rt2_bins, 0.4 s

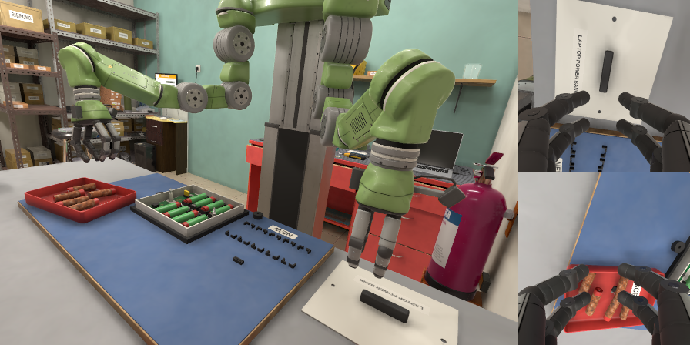R 516 -281 111, 0 23 -97, -40 89 21, 32, tips 19 -24 146, 18 24 147, -18 24 146, -18 -24 146. L 432 428 86, -1 0 -100, 99 11 -1, 32, tips 18 24 146, 18 -24 147, -18 -25 147, -18 24 146. Base. Camera 837 487 314, -78 -55 -28, -59 80 9

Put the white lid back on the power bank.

0 128 128 128 128 128 128 191 128 128 128 128 128 128 128 128 128 128 128 128 126 152 98 128 128 108 190 128 128 128 128 128 128 128 128 128 128 128 128 128 128 128
